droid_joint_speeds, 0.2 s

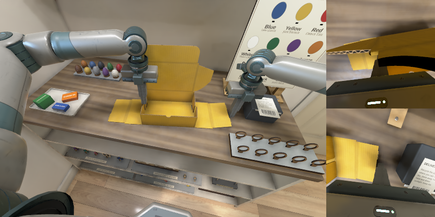R joints 88 38 -93 101 88 -86 54, 610 -195 18, 0 0 -100, 16 -99 0, 0. L joints 92 43 -90 114 92 -91 79, 550 201 74, 0 0 -100, 14 -99 0, 0. Torso joints 582. Base. Head 13 48. Camera 129 17 525, 65 15 -75, 22 -97 0

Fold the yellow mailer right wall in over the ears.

[-0.01, 0.09, 0.16, 0.03, 0.18, 0.09, -0.08, 1.00, 0.00, 0.00, 0.00, 0.00, 0.00, 0.00, 0.00, 1.00, 0.000, 0.000, 0.000, 0.00, 0.00, 0.00]
